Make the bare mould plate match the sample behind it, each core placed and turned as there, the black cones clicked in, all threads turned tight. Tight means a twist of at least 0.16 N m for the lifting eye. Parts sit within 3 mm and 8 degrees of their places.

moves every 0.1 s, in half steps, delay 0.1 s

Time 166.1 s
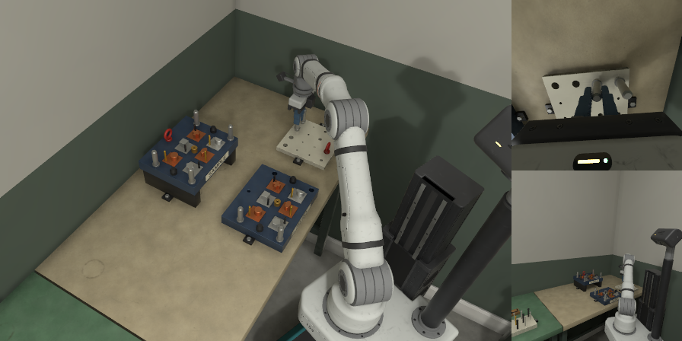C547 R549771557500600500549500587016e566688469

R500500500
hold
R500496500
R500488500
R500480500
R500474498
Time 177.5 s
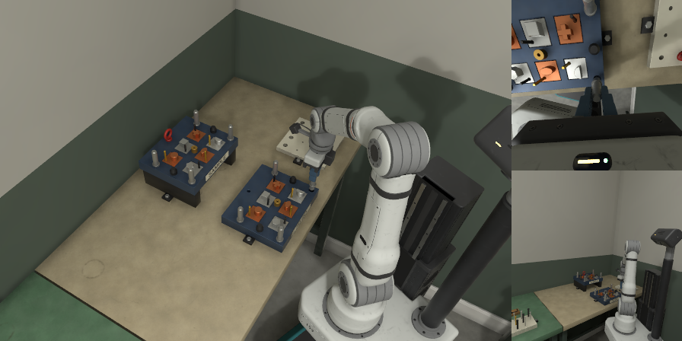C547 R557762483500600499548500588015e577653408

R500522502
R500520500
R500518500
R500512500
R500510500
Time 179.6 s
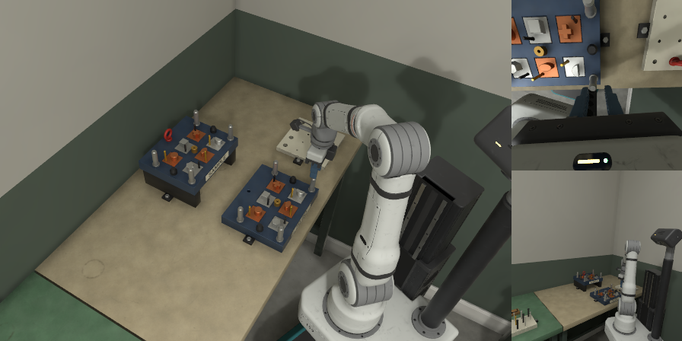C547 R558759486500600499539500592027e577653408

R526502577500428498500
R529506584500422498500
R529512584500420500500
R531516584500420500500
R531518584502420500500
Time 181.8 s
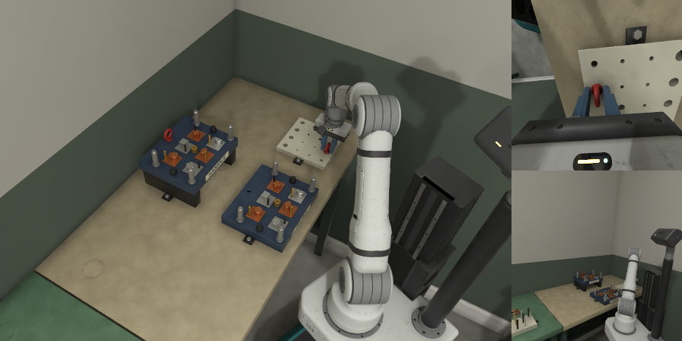C547 R574779530500600500413500548021e578671452

R500500500500500500500
hold
hold
hold
R500496500
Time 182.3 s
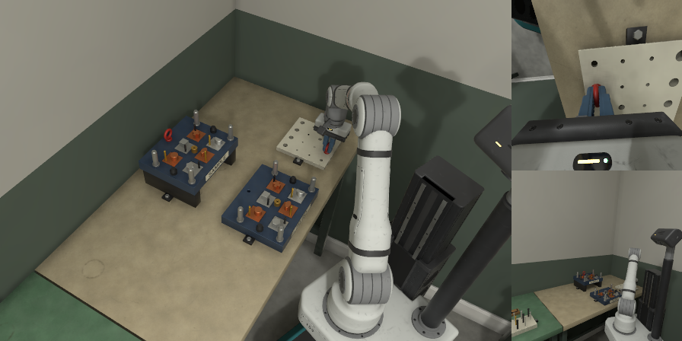C547 R574779530500600500412500548008e578671452

R500484500
R498470500
R493460494
R485458486
R469456475
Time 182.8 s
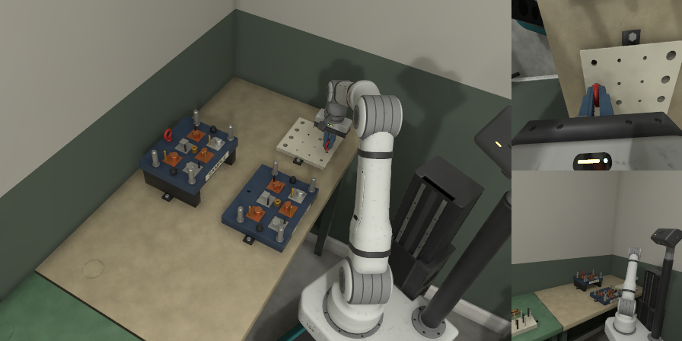C547 R573774530500600500412500548007e577669450

R455456464
R435456449
R421458440
R414458434
R412462432
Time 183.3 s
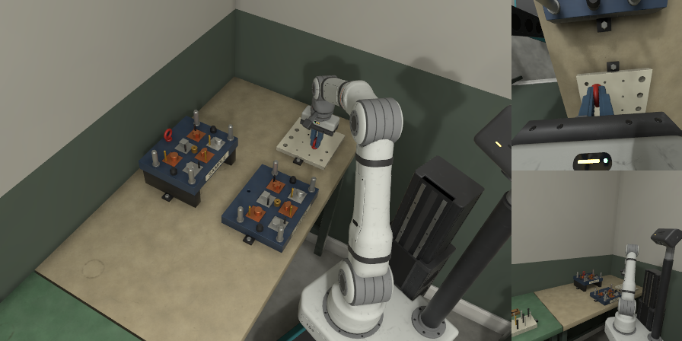C547 R558763518500600500412500548007e573663438

R414464432
R414466432
R414472432
R414478432
R412488434
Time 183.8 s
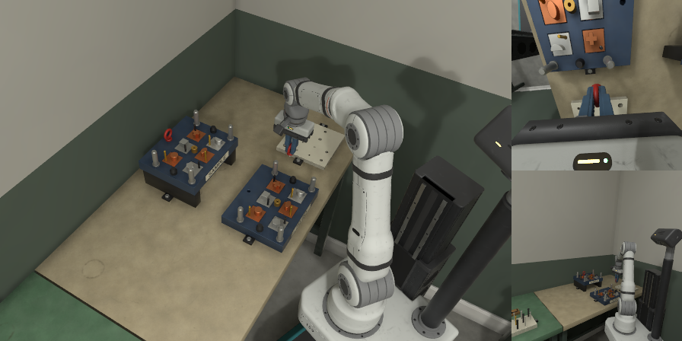C547 R537755502501600500412501548007e568657424

R412500434
R414518432
R416532435
R428546444
R442552457
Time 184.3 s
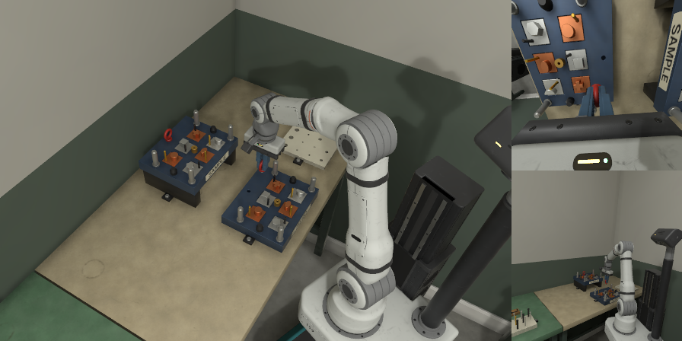C547 R515758485501600500412501548007e563656418

R462554469
R476548480
R490536492
R497522497
R500510500
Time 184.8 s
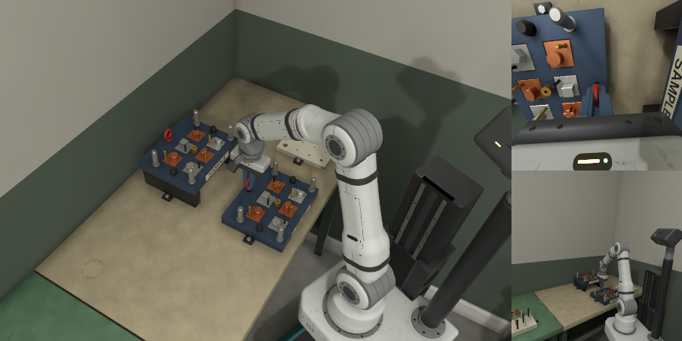C547 R508769479500600500412500548007e557658420

hold
hold
R500504500
R500510500500498500500
R500514500
R500512502500498500500
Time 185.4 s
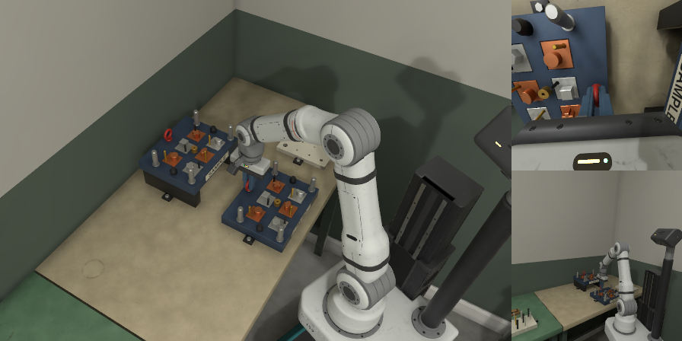C547 R508772479500600500412500547007e556659421

R500508502
R500506500
hold
hold
R500500500500524500500
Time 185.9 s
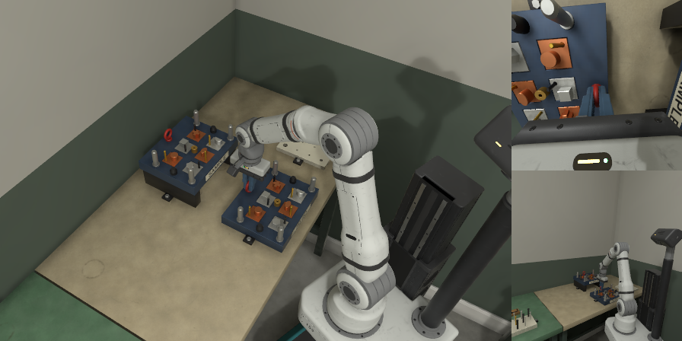C547 R508773480501600500412501547008e556659422

R500500500500552500500
R500500500500586500500
R500500500500608500500
R500500500500622500500
R500500500500626500500
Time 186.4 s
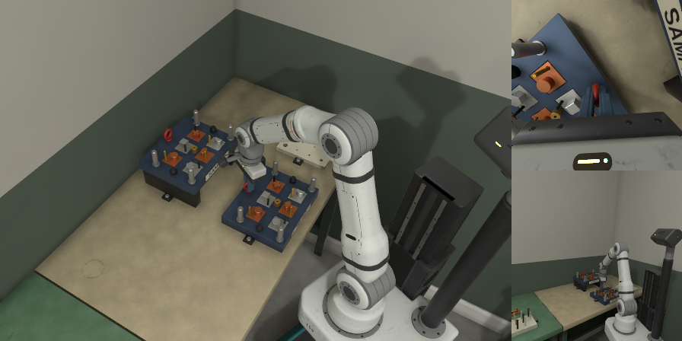C547 R508773480501600500457500590008e556659422

R500500500500626500500
R500500498500626500500
R500500498500626500500
R500500498500626502500
R500500498500626502500
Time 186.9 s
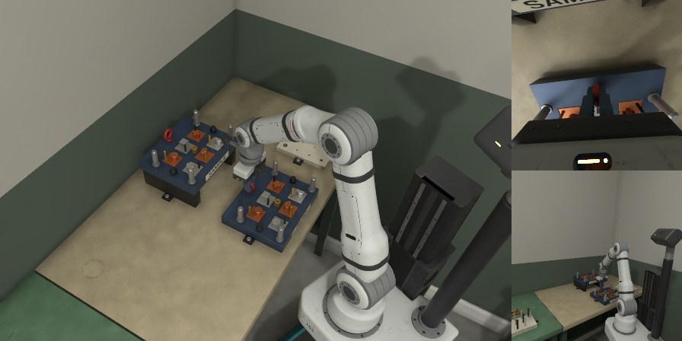C547 R508773480501600500560500580007e556659422

R500500498500626500500
R500500498500626500500
R500500498500626500500
R500500498500626500500
R500500498500626500500
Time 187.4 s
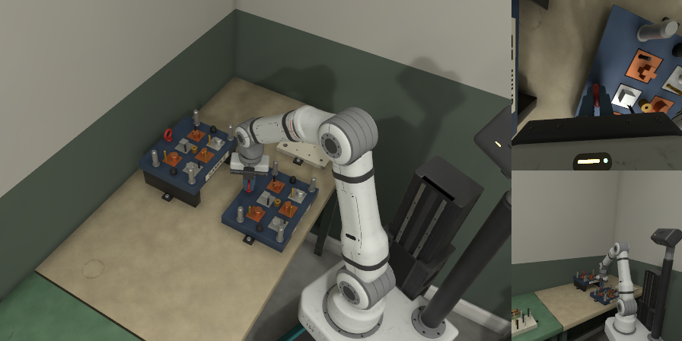C547 R508773480501600499599499483007e556659423

R500500498500626500500
R500500498500626500500
R500500498500626500500
R500500500500626500500
R500500500500626500500
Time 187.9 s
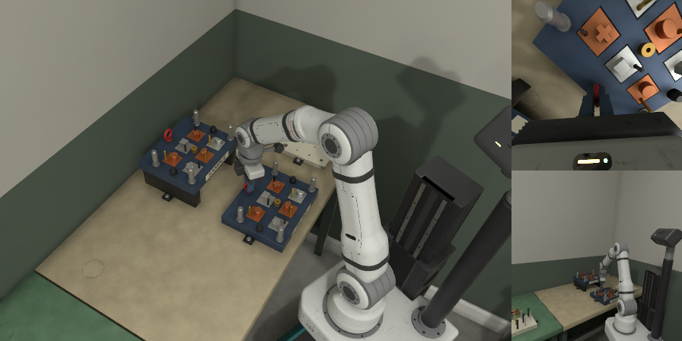C547 R508773480501600499530499405007e556659423

R500500500500622500500
R500500500500602500500
R500500500500576500500
R500500500500542500500
hold
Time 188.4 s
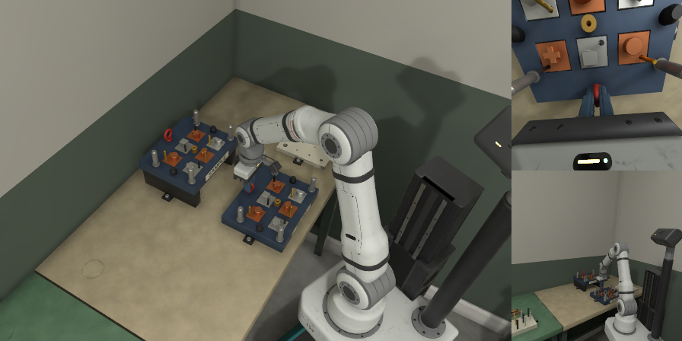C547 R508773480501600499447500415007e556659423

hold
R500500500500500500500
hold
R500500500500502500540
hold
R500500500500500500500
hold
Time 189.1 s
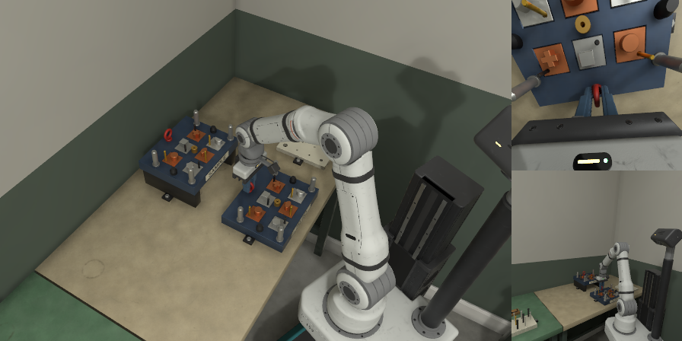C547 R508773480501600500444500417020e556659423

hold
hold
hold
hold
R500500498500488500500
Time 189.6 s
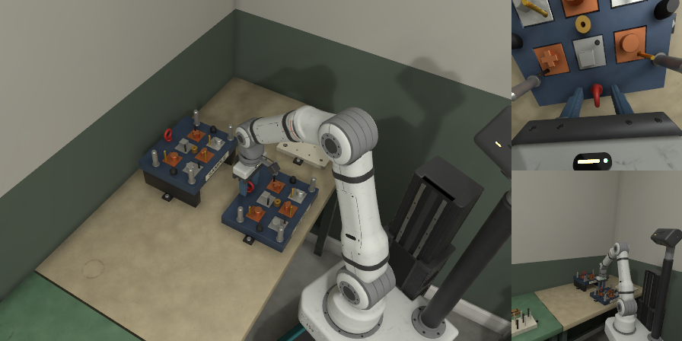C547 R508773480501600500445500417047e556659423

R500500498500466500500
R500500500500436500500
R500500500500408500500
R500500500500390500500
R500500500500384500500
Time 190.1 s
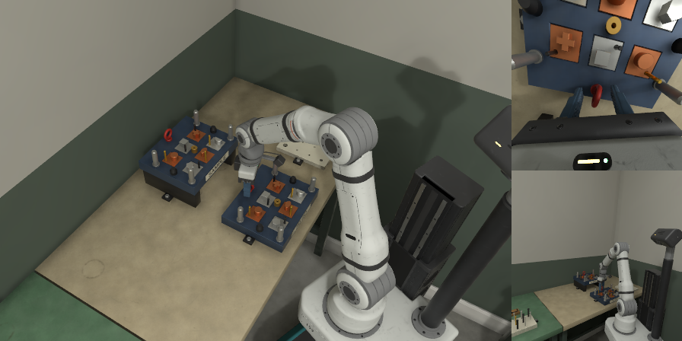C547 R508774479501600499491499400047e556659423

R500498500500384500500
R500500500500384500500
R500500500500382500500
R500500500500382500500
R500500500500382500500
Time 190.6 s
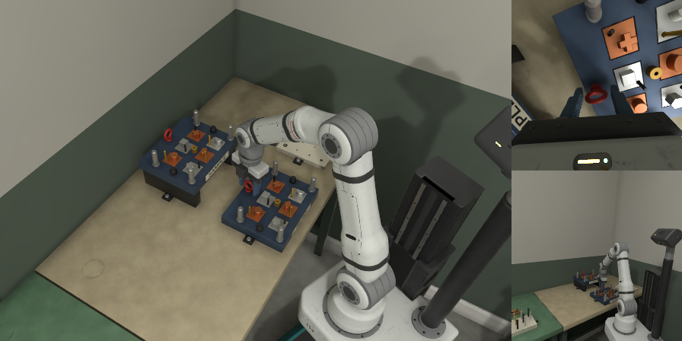C547 R508774480501600500580499440047e556659423

R500498500500382500500
R500500500500382500500
R500500500500382500500
R500500500500384500500
R500500500500384500500
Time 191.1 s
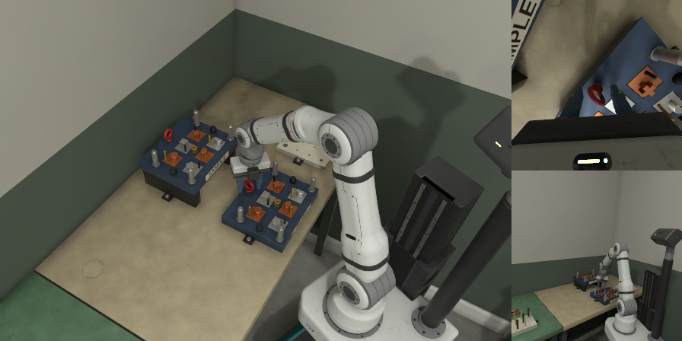C547 R508773480500600499593500538047e556659423

R500500500500382500500
R500500500500382500500
R500500500500382500500
R500500500500382500500
R500500500502382500500
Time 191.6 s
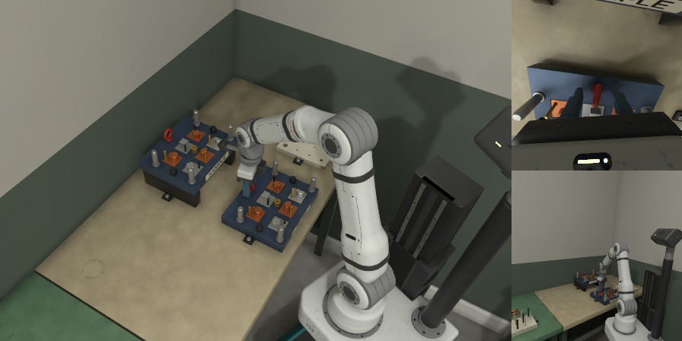C547 R508774480501600499516501599047e556659423

R500498500502384500500
R500498500500384500500
R500500500500382498500
R500500500500382500500
R500500498500382500500
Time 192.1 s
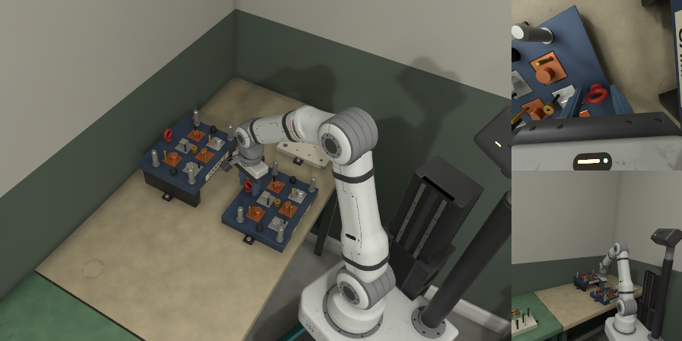C547 R508774480501600500424501565047e556659423

R500500500500382500500
R500500500500382500500
R500500500500396500500
R500498500500418500500
R500500500500446500500
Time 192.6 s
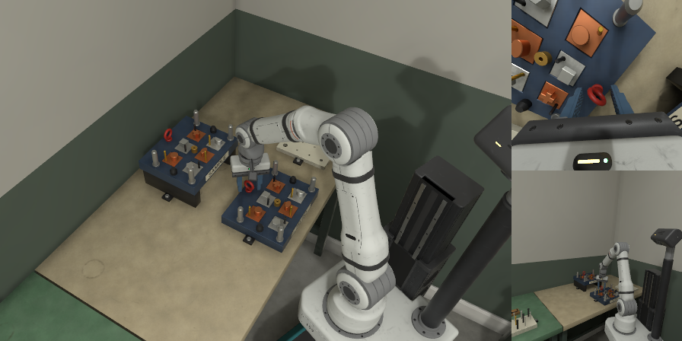C547 R508773480501600500403501475047e556659423

R500500500500474500500
R500500500
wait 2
R500500500500500500460
R500500500500500500460
R500500500500500500460
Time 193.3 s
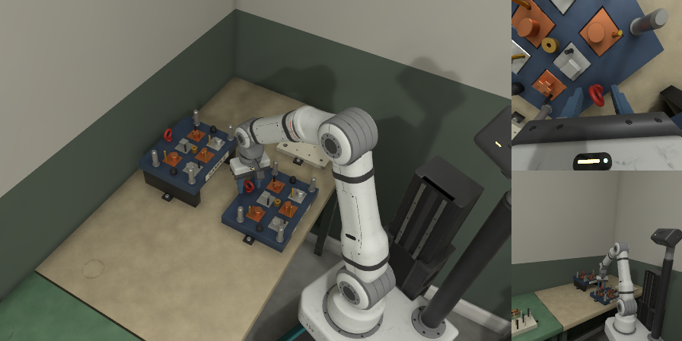C547 R508773480501600500409501459047e555659423

R500500500500500500460
R500500500500500500466
hold
hold
hold
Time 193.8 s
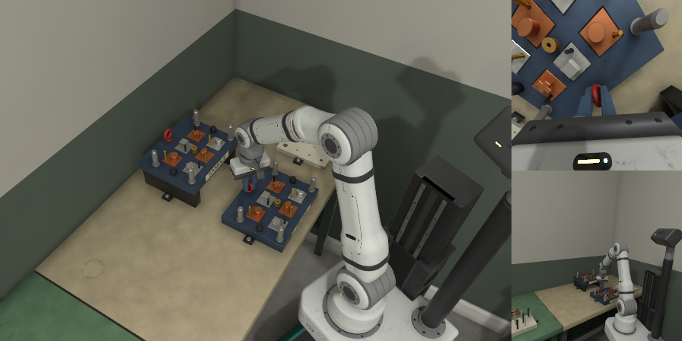C547 R508773480501600500409501459008e555659423

hold
hold
R500500500500512500500
R500500500500534500500
R500500500500564500500
R500500500502592500500
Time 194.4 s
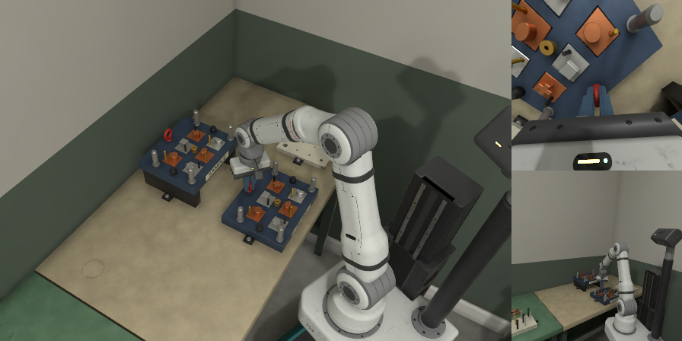C547 R508773480501600499405501468007e555659423

R500500500502610500500
R500500500500616500500
R500500500500618500500
R500500500500618500500
R500500500500618500500
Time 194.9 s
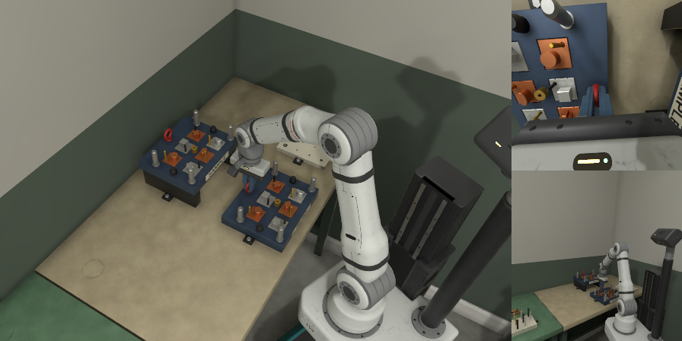C547 R508774480501600500417501555007e555659423

R500500500500618500500
R500500500500618500500
R502500500500618500500
R502500500500618500500
R500500498500618500500
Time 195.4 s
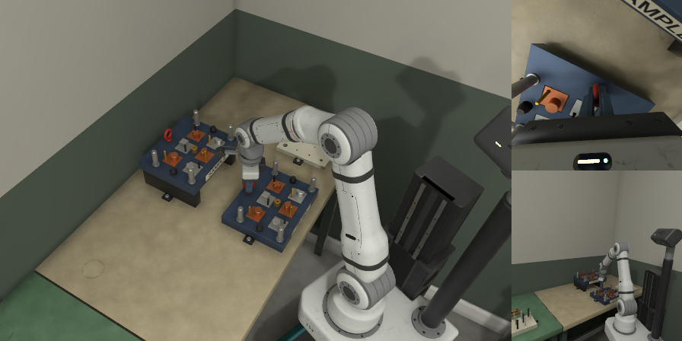C547 R508774480501600500504500600007e555659423

R500500498500616500500
R500500498500616500500
R500500498500618500500
R500500498500618500500
R500500498500618500500
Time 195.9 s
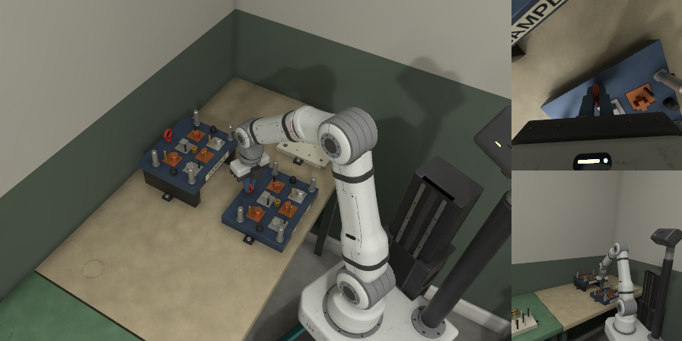C547 R508774480501600500587500549007e555659423

R500500498500618500500
R500500498500618500500
R500500498500618500500
R500500498500618500500
R500500498500618500500
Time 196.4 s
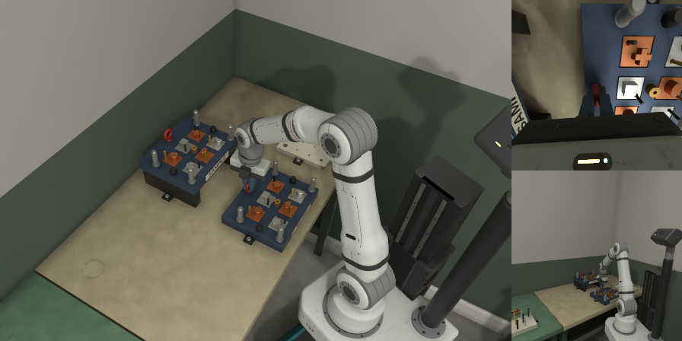C547 R508774480501600500587499451007e555659423

R500500498500618500500
R500500500500618500500
R500500500500618500500
R500500500500618500500
R500500500500606500500
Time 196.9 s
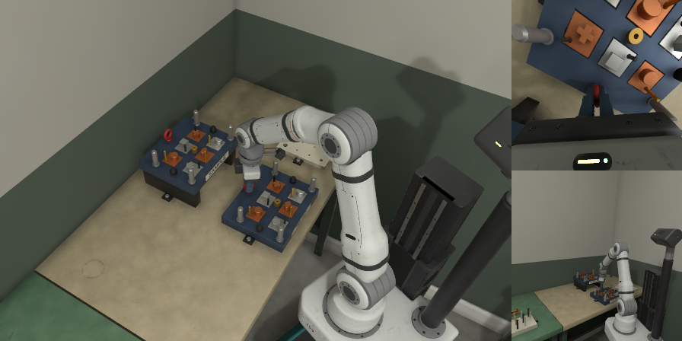C547 R508774480501600499504499400007e555659423

R500500500500584500500
R500500500500554500500
hold
R500500500500506500500
hold
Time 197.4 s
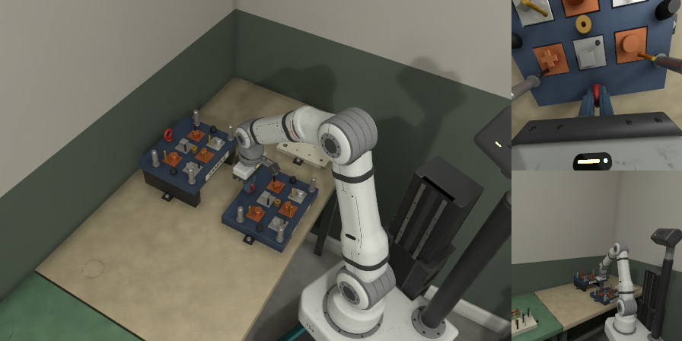C547 R508774480501600499445500417007e555659423

hold
R500500500500500500540
hold
hold
hold
hold
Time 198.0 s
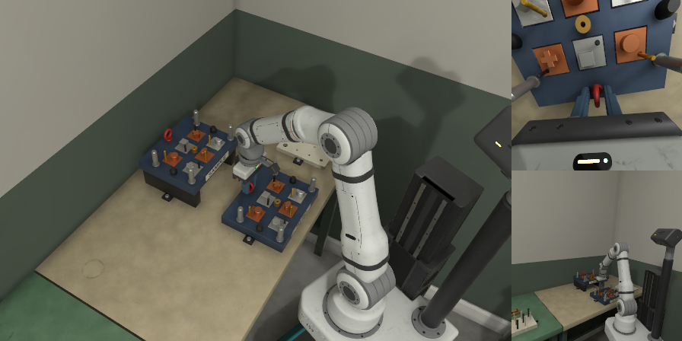C547 R508774480501600499445500417029e555659423

hold
hold
hold
R500500500500488500500
R500500500500466500500
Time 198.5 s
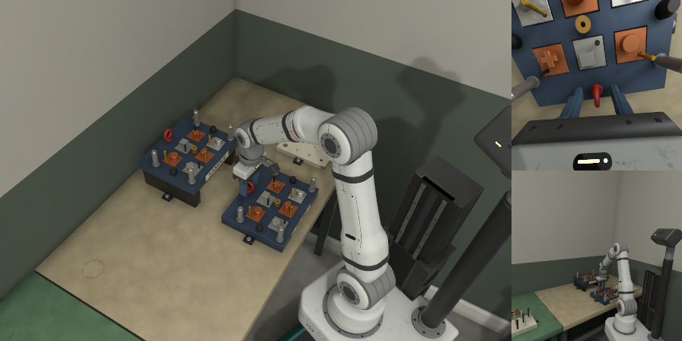C547 R508774480501600499445500417047e555659423

R500500500500438500500
R500498500500408500500
R500498500500390500500
R500500500500384500500
R500500500500384500500
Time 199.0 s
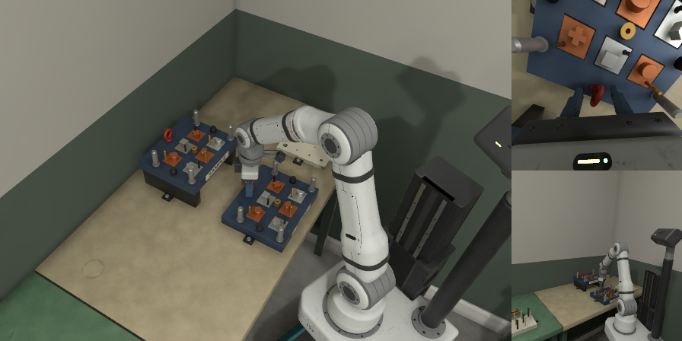C547 R508774480501600500511499401047e555659423

R500500500500382500500
R500500500500382500500
R500500500500382500500
R500500500500382500500
R500500500500382500500
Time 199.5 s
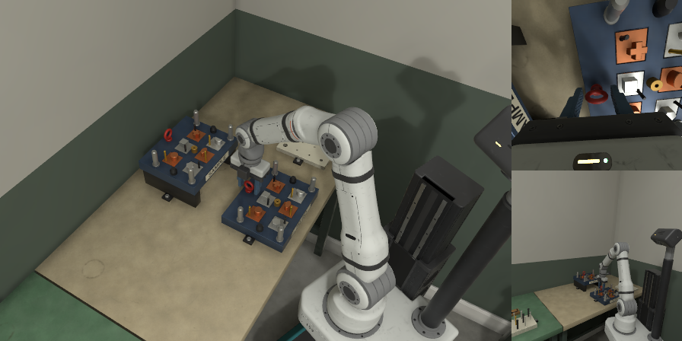C547 R508774480501600500591499458047e555659423

R500500500500384500500
R500500500500384500500
R500500500500382500500
R500500500500382500500
R500498500500382498500
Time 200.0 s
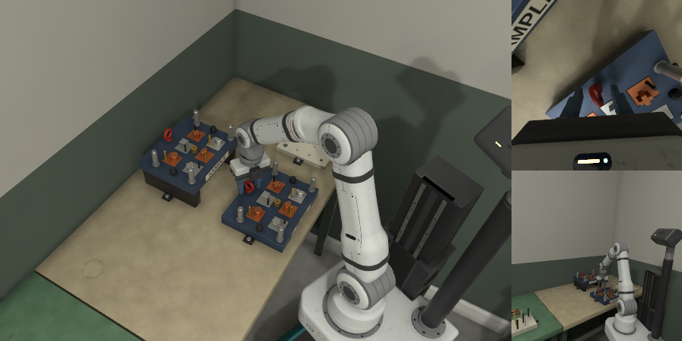C547 R508774480500600500583500555047e555659423

R500498500500382498500
R500500498500382500500
R500500500500384500500
R500500500500384500500
R500500500500382500500
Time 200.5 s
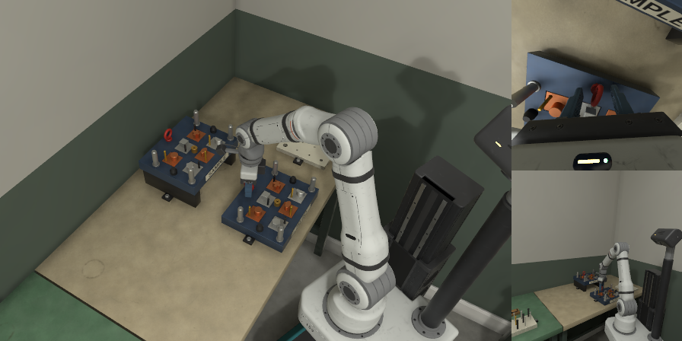C547 R508774480501600500497500600047e555659423

R500500500500382500500
R500500500500382500500
R500500500500382500500
R500500500500382500500
R500500500500384500500
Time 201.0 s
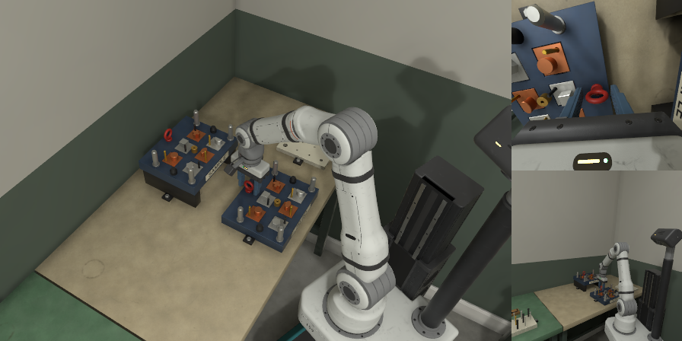C547 R508774480501600499413501549047e555659423

R500498500500384500500
R500500500500394500500
R500500500502416500500
R500500500500446500500
R498498500500474500500
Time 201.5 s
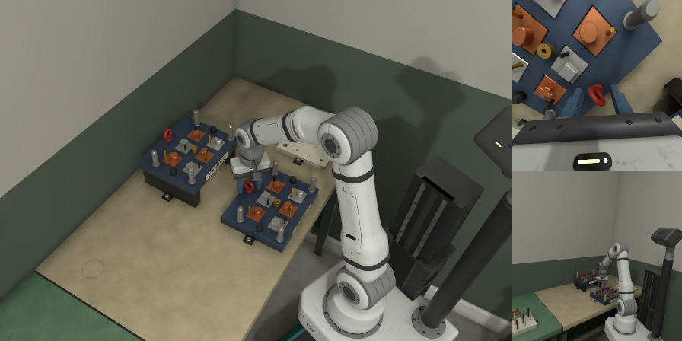C547 R508774480501600500406501465047e555659423

hold
R500500500
hold
R500500500500502500460
R500500500500502500460
R500500500500500500460
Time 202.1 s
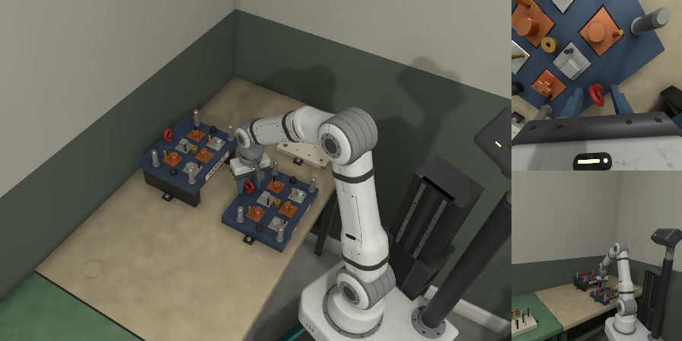C547 R508774480501600500409501459047e555659423

R500500500500500500460
hold
hold
hold
hold
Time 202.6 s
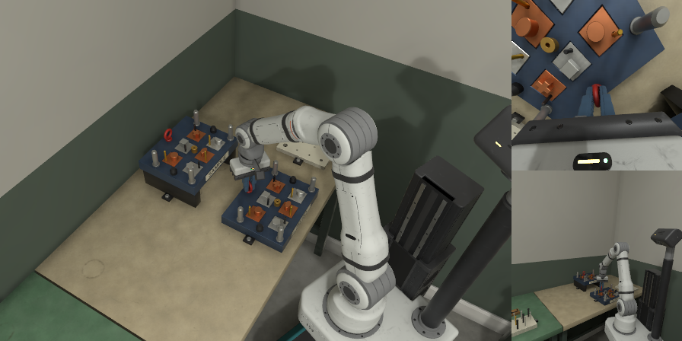C547 R508774480501600500409501459008e555659423

R500500500500504500500
R500500500500522500500
R500500500500546500500
R500500500500578500500
R500500500500602500500
